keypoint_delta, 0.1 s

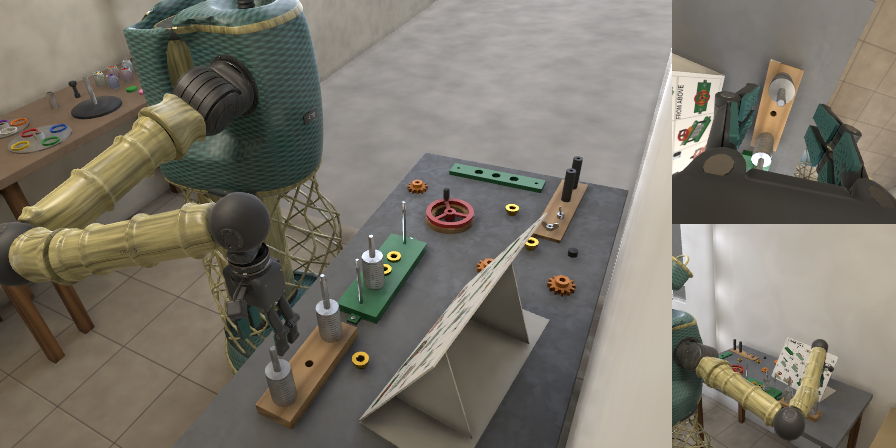R -181 664 614, 0 100 0, -86 0 51, 68. Base. Camera 862, -6 59 81, 100 10 0

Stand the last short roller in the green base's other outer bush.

R499501498500500501500500501
